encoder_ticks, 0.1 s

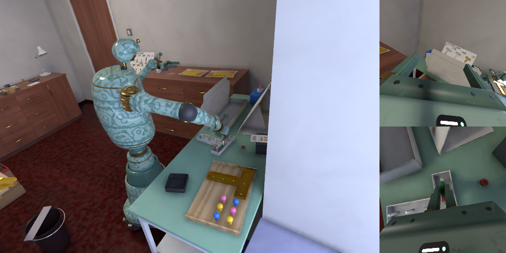R joints 91 47 -124 90 63 -19 -139, 570 -240 66, 51 34 -79, 55 -83 0, 13. L joints -9 49 40 123 -98 52 -37, 462 409 396, 90 -44 -7, -44 -90 7, 110. Torso joints 350. Base. Camera 81 -1339 882, 20 83 -52, 95 -30 -13
3080,2582,635,3073,2763,1832,465,13,1946,2601,2509,3444,931,2638,1631,110,350,0,0,2048

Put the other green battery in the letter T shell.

3064,2578,642,3063,2750,1837,469,0,1946,2602,2508,3444,931,2638,1630,110,350,0,0,2048
